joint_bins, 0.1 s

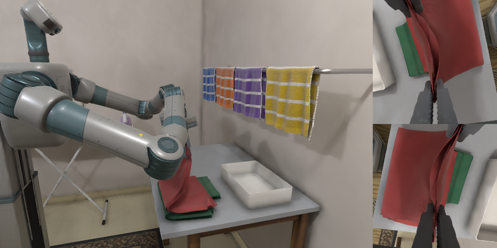R joints 64 22 -61 111 60 -110 -23, 595 -70 1028, 21 3 -98, 97 12 21, 7. L joints 64 22 -61 111 60 -111 -23, 595 72 1027, 21 -2 -98, -97 11 -21, 7. Torso joints 796. Base. Camera 370 -968 1392, 23 94 -24, 97 -24 0

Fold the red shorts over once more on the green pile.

128 128 128 128 128 128 128 9 128 128 128 128 128 128 128 8 128 142 128 128
